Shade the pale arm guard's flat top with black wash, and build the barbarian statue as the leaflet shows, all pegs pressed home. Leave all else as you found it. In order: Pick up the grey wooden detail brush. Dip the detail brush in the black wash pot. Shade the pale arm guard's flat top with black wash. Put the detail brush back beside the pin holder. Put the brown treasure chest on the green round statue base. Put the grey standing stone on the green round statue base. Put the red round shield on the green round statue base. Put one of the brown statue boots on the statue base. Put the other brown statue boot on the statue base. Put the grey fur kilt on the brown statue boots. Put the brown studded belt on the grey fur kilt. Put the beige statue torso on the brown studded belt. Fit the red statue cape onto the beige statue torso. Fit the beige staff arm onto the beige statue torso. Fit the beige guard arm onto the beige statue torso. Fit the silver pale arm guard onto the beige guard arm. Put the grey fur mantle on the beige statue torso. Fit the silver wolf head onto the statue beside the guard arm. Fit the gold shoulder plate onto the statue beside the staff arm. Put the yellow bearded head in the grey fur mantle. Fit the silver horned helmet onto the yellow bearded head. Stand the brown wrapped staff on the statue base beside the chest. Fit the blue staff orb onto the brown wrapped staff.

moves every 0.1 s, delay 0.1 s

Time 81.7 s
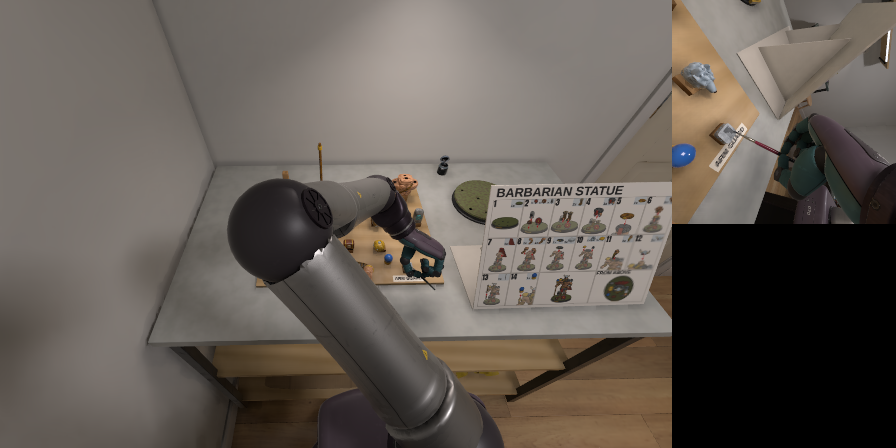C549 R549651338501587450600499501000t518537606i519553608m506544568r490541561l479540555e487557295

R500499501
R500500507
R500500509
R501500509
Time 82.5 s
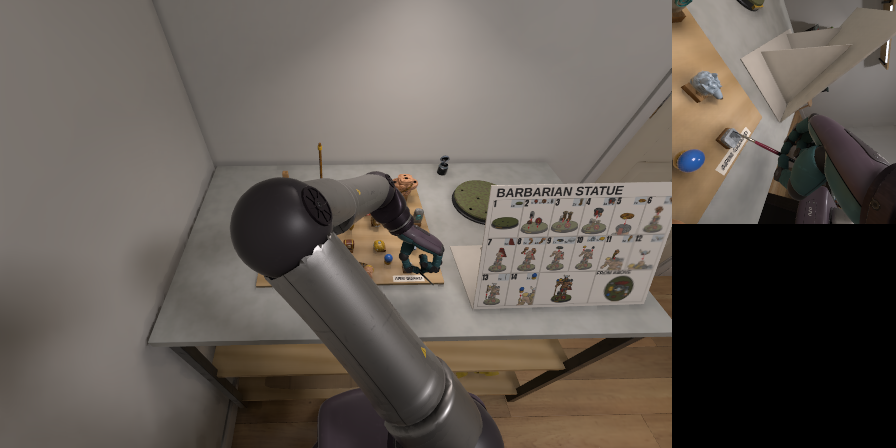C549 R549652341501587450600499501000t518537606i519553608m506544568r490541561l479540555e486558297

R500499494
R501500492
R501500490
R501500490
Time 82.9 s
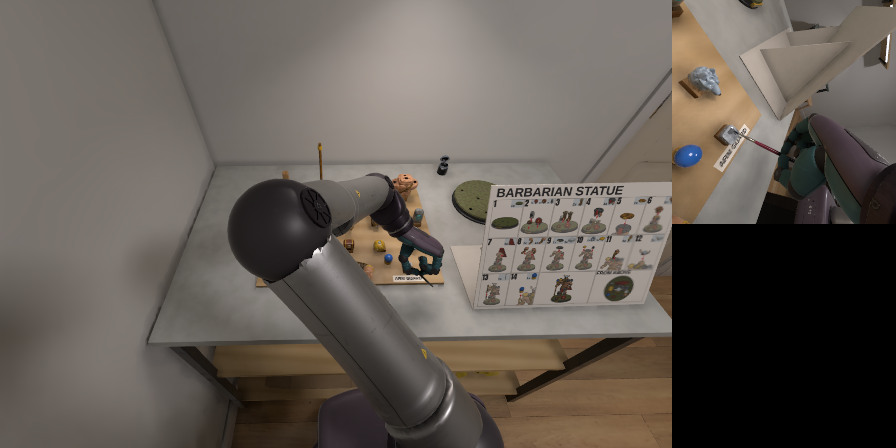C549 R549652339501587450600499501000t518537606i519553608m506544568r490541561l479540555e486557295

R501499492
R501499496
R501499501
R501500505
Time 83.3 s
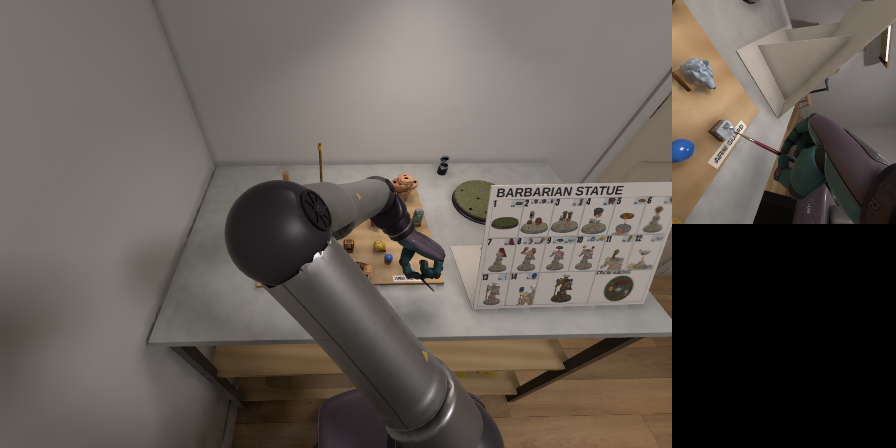C549 R549651338501587450600499501000t518537606i519553608m506544568r490541561l479540555e486557294

R501500508
R500500508
R500500507
R501500502
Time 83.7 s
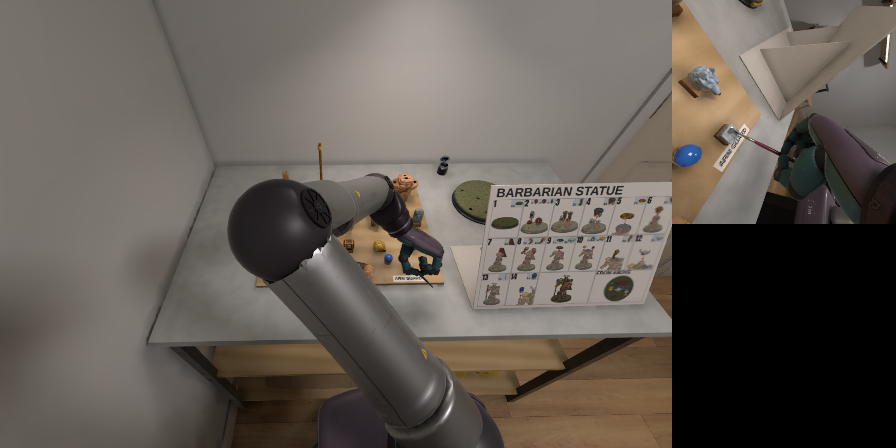C549 R548651340501587450600499501000t518537606i519553608m506544568r490541561l479540555e486558296

R501499497
R501499492
R501499490
R501500490
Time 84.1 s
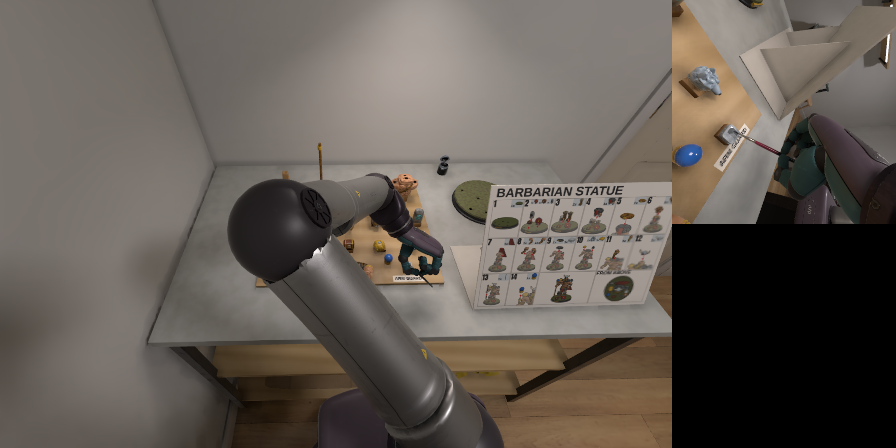C549 R549651339501587450600499501000t518537606i519553608m506544568r490541561l479540555e486557295

R501500492
R500500494
R500499497
R500499502
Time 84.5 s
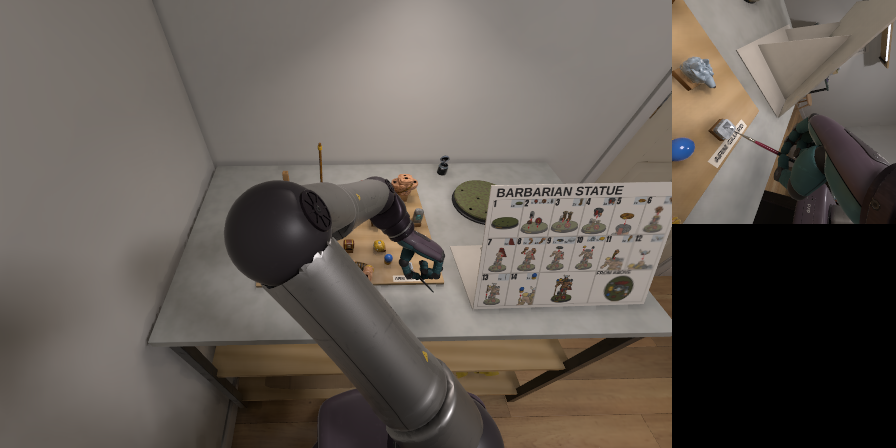C549 R548652337501587450600499501000t518537606i519553608m506544568r490541561l479540555e486557294

R500499506
R500500508
R500500507
R500500502
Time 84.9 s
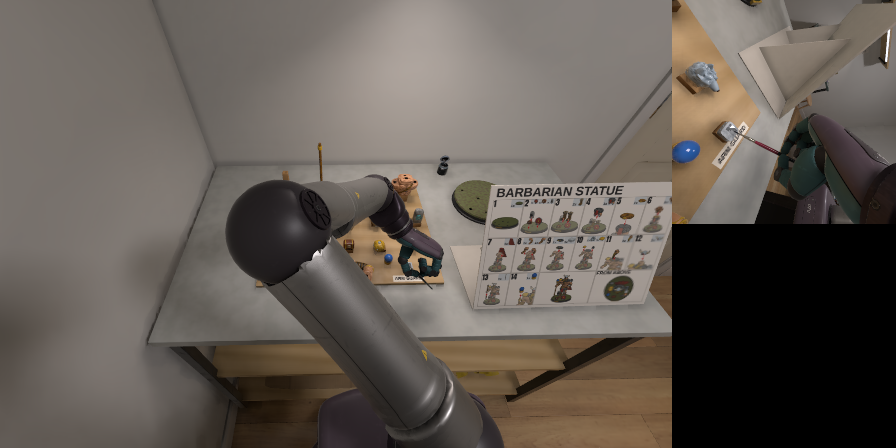C549 R548651339501587450600499501000t518537606i519553608m506544568r490541561l479540555e486557295

R501500496
R501500491
R501499491
R500499496
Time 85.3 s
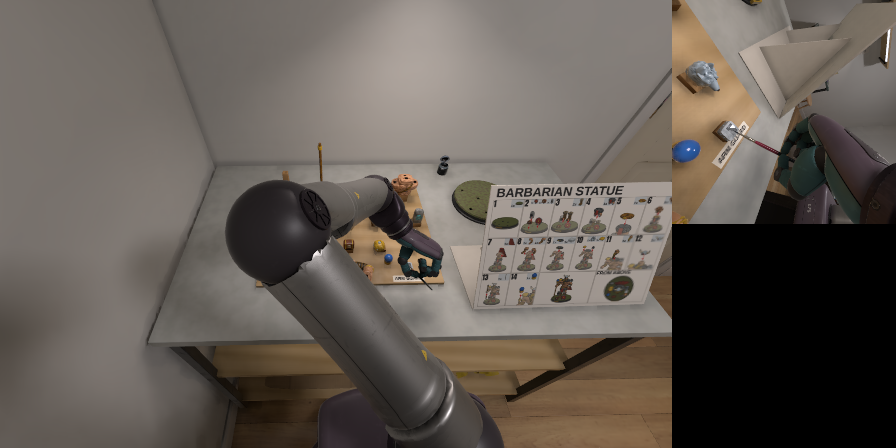C549 R548652338501587450600499501000t518537606i519553608m506544568r490541561l479540555e486557294

R500499502
R501500507
R501500508
R501499506
